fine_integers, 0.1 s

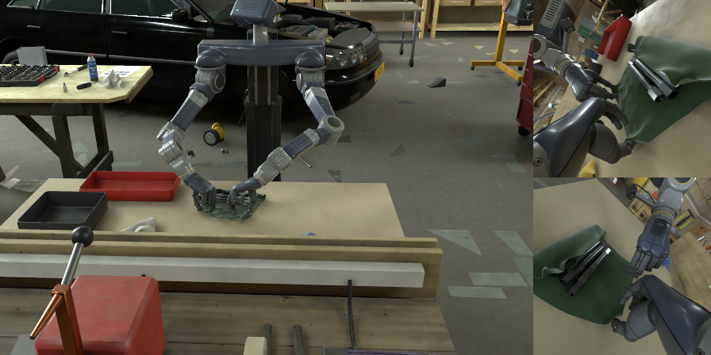R 596 -170 843, 7 -1 -100, 24 97 0, 16, tips 15 25 124, 15 68 125, 7 43 75, -10 41 66, -21 39 60. L 627 -39 845, 39 -14 -91, 23 97 -6, 27, tips 15 -25 124, 24 -68 125, 6 -68 126, -10 -40 66, -21 -39 59. Base. Camera 2239 151 1744, -90 -5 -43, -6 100 -1
59591,-17047,84321,3664,30465,-79,1570,1500,2528,12409,1503,6845,12521,655,4350,7452,-1009,4058,6611,-2147,3921,5992,62750,-3948,84545,2923,27051,-1430,2750,1508,-2543,12444,2401,-6814,12499,635,-6771,12556,-990,-4002,6596,-2133,-3877,5925,0,0,0

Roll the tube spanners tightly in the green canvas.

59570,-17146,84528,3671,30530,-90,1548,1504,2537,12410,1489,6809,12514,646,4317,7446,-1011,4062,6629,-2124,3960,5920,62661,-3689,84899,2874,27097,-1380,2752,1504,-2559,12443,2405,-6821,12497,635,-6762,12559,-993,-4012,6600,-2108,-3879,5927,-10,0,0
